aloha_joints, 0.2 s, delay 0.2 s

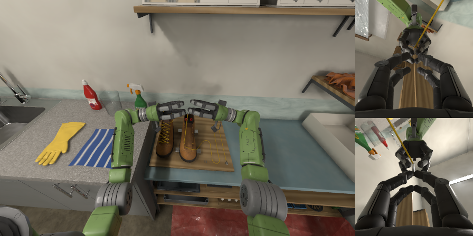R joints 9 3 75 25 140 -113 -103, 578 -24 381, 6 98 19, -91 -2 41, 1, tips 18 -8 146, 18 8 146, -18 5 146, -18 -6 146. L joints 8 6 49 62 133 -104 -97, 572 22 374, 12 -97 19, 91 3 -40, 14, tips 18 15 147, 18 -15 147, -18 -15 147, -18 15 147. Torso joints 670. Base. Camera 116 14 725, 74 4 -67, 6 -100 1
[0.134, 0.105, 0.858, 1.074, 2.316, -1.813, -1.691, 0.11, 0.018, 0.015, 0.147, 0.018, -0.015, 0.147, -0.018, -0.015, 0.147, -0.018, 0.015, 0.147, 0.163, 0.060, 1.317, 0.444, 2.436, -1.973, -1.798, 0.01, 0.018, -0.008, 0.146, 0.018, 0.008, 0.146, -0.018, 0.005, 0.146, -0.018, -0.006, 0.146, 0.670, 0.000, 0.000, 0.000]

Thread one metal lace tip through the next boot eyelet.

[0.108, 0.093, 0.852, 1.081, 2.293, -1.785, -1.718, 0.11, 0.018, 0.015, 0.147, 0.018, -0.015, 0.146, -0.018, -0.015, 0.147, -0.018, 0.015, 0.147, 0.163, 0.060, 1.316, 0.444, 2.436, -1.973, -1.798, 0.00, 0.018, -0.002, 0.143, 0.018, -0.001, 0.143, -0.018, -0.003, 0.142, -0.018, 0.002, 0.142, 0.670, 0.000, 0.000, 0.000]
